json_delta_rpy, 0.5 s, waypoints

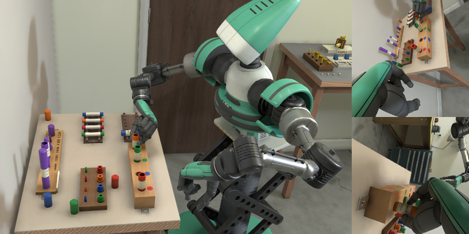R 486 -10 75, 71 37 -60, -46 89 0, 9, tips 16 29 124, 16 62 125, 6 44 67, -10 41 60, -21 40 54. L 526 422 187, 18 3 -98, -23 97 -1, 14, tips 15 -26 125, 15 -67 126, 6 -43 74, -10 -40 66, -22 -39 59. Base. Camera 956 1001 843, -45 -73 -51, -88 47 9

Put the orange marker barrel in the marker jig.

{"right": {"position": {"x": 0.4, "y": 0.0, "z": 10.6}, "rotation": {"roll": 0.1, "pitch": 0.3, "yaw": 0.0}, "grip": 0.14, "thumb": {"thumb_x": -0.2, "thumb_y": -3.0, "thumb_z": 0.2}, "index": {"index_x": -0.1, "index_y": 3.5, "index_z": 0.2}, "middle": {"middle_x": -0.1, "middle_y": -0.1, "middle_z": 0.4}, "ring": {"ring_x": -0.2, "ring_y": 0.3, "ring_z": -0.3}, "little": {"little_x": 0.7, "little_y": -0.5, "little_z": 0.3}}, "left": {"position": {"x": 0.0, "y": -0.1, "z": 0.1}, "thumb": {"thumb_x": -0.6, "thumb_y": 0.0, "thumb_z": -0.4}, "index": {"index_x": -0.3, "index_y": -0.4, "index_z": 0.0}, "middle": {"middle_x": -0.1, "middle_y": -0.2, "middle_z": 0.8}, "ring": {"ring_x": -0.1, "ring_y": -0.1, "ring_z": 0.2}, "little": {"little_x": 0.2, "little_y": 0.0, "little_z": 0.0}}, "base": {"forward": -0.1, "left": -0.1, "turn_left": 0.0}}
